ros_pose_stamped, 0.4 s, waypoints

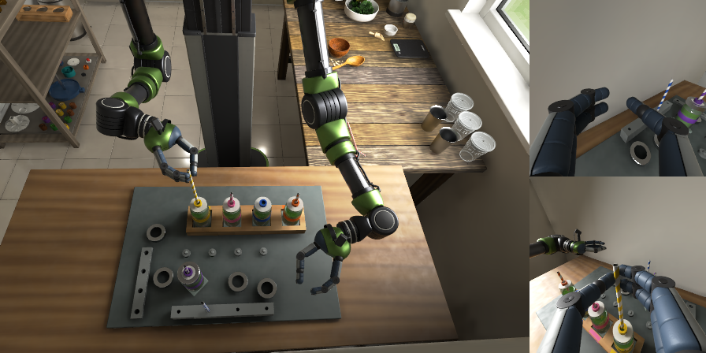R 507 -55 1170, 78 58 -22, 60 -80 2, 3, tips 0 -11 146, 12 9 147, -12 9 147. L 753 232 1071, 78 -59 -18, -60 -80 1, 24, tips 0 21 145, 12 -20 147, -12 -20 146. Base. Camera 890 77 1808, -50 7 -86, 4 100 6
right_pose: {position: {x: 0.5066, y: -0.0552, z: 1.1697}, orientation: {x: -0.738, y: -0.250, z: -0.596, w: 0.192}}
right_gripper: {position: 0.0033}
right_thumb: {thumb_x: 0.0000, thumb_y: -0.0113, thumb_z: 0.1456}
right_index: {index_x: 0.0115, index_y: 0.0088, index_z: 0.1467}
right_middle: {middle_x: -0.0115, middle_y: 0.0092, middle_z: 0.1469}
left_pose: {position: {x: 0.7528, y: 0.2323, z: 1.0707}, orientation: {x: 0.729, y: -0.240, z: 0.607, w: 0.208}}
left_gripper: {position: 0.0239}
left_thumb: {thumb_x: 0.0000, thumb_y: 0.0209, thumb_z: 0.1453}
left_index: {index_x: 0.0115, index_y: -0.0200, index_z: 0.1466}
left_middle: {middle_x: -0.0115, middle_y: -0.0202, middle_z: 0.1463}
base: {forward: 0.0000, left: 0.0000, turn_left: 0.000}

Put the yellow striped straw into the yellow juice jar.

right_pose: {position: {x: 0.5066, y: -0.0553, z: 1.1046}, orientation: {x: -0.737, y: -0.252, z: -0.598, w: 0.189}}
right_gripper: {position: 0.0000}
right_thumb: {thumb_x: 0.0000, thumb_y: -0.0062, thumb_z: 0.1433}
right_index: {index_x: 0.0115, index_y: 0.0066, index_z: 0.1453}
right_middle: {middle_x: -0.0115, middle_y: 0.0045, middle_z: 0.1449}
left_pose: {position: {x: 0.7526, y: 0.2325, z: 1.0709}, orientation: {x: 0.729, y: -0.240, z: 0.607, w: 0.207}}
left_gripper: {position: 0.0240}
left_thumb: {thumb_x: 0.0000, thumb_y: 0.0209, thumb_z: 0.1452}
left_index: {index_x: 0.0115, index_y: -0.0201, index_z: 0.1464}
left_middle: {middle_x: -0.0115, middle_y: -0.0203, middle_z: 0.1463}
base: {forward: 0.0002, left: 0.0001, turn_left: 0.000}
